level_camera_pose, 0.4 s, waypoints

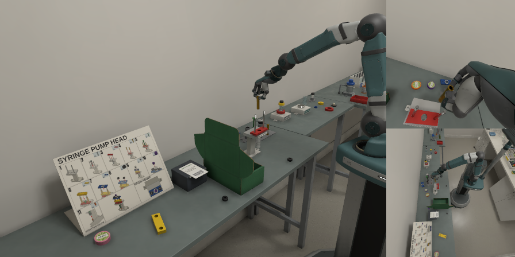R 300 456 1397, -21 97 -8, -40 -1 92, 3, tips 18 34 106, 18 58 108, 6 45 63. Base. Camera 763, -2 39 92, 100 4 0
R575614599479597492460499592003t500500500i500500500m500500500 B500500500

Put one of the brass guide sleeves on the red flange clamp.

R570612586480597489451500587000t500505497i502492496
